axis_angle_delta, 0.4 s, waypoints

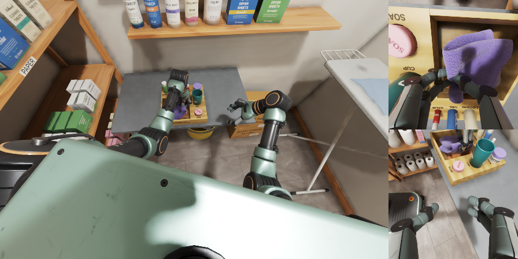R 526 -64 160, 14 58 -80, 99 -3 15, 54, tips 0 -36 145, 12 35 147, -12 35 146. L 595 220 73, 12 4 -99, -34 94 0, 3, tips 0 8 144, 12 -15 144, -12 -8 148. Base. Camera 116 17 728, 44 12 -89, 26 -97 0

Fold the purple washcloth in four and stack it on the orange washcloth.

right position: -0.8 -1.4 1.6; rotation: 0.87 -0.31 -0.39 1.3; gripper: 6.0; thumb: 0.0 -0.2 0.0; index: 0.0 0.3 0.0; middle: 0.0 0.3 0.0
left position: -0.6 0.4 2.0; rotation: 0.25 -0.97 0.02 1.0; gripper: 6.1; thumb: 0.0 3.3 0.1; index: 0.0 -2.3 0.2; middle: 0.0 -3.0 -0.1
base: 0.0 0.0 0.0
